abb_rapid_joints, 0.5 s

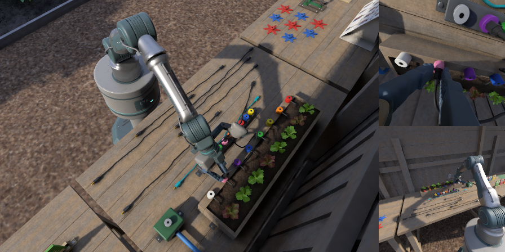R joints 9 42 76 20 34 -27, 802 -73 114, 51 11 -85, -10 99 7, 19. Torso joints 66. Base. Camera 944 -374 987, -38 34 -86, 68 73 -1
MoveAbsJ [9.0,41.8,75.7,19.9,34.4,-27.3], vmax, fine, tool0;
g_MoveTo 19.3;
Set_torso [65.7];
Set_base [0.0,0.0,0.0];

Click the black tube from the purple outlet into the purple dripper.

MoveAbsJ [8.9,33.1,80.3,16.4,39.6,-22.0], vmax, fine, tool0;
